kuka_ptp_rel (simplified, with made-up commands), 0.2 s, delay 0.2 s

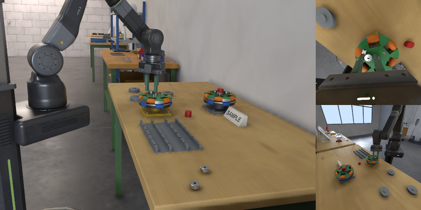R joints 24 36 99 0 45 -37, 426 -239 104, 0 0 -100, 22 -98 0, 31. Torso joints 480. Base. Camera -584 -1010 388, 78 56 -27, 59 -80 3

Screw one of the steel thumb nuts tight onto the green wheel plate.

PTP_REL {A1 0.03, A2 -0.04, A3 -0.08, A4 0.07, A5 0.15, A6 -24.04}
